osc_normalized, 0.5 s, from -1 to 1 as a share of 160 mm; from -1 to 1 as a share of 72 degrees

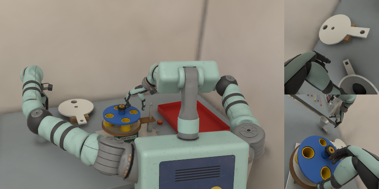R 519 86 172, 0 1 -100, 50 87 0, 56, tips 13 2 104, 20 71 106, 5 69 105. L 612 495 112, -37 2 -93, -91 18 36, 60, tips 13 10 103, 13 -88 104, 5 -37 63. Base. Camera -592 305 812, 87 -19 -45, -19 -98 5

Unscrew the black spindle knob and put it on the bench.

[0.038, 0.184, -0.002, 0.000, 0.000, 0.000, -0.59, 0.000, 0.000, 0.000, -0.003, 0.024, -0.006, 0.006, 0.029, 0.001, 0.003, 0.005, -0.003, 0.000, 0.000, 0.000, -0.50, 0.000, 0.000, 0.000, 0.000, 0.000, 0.000, 0.000, 0.000, 0.000, 0.002, 0.000, 0.000]
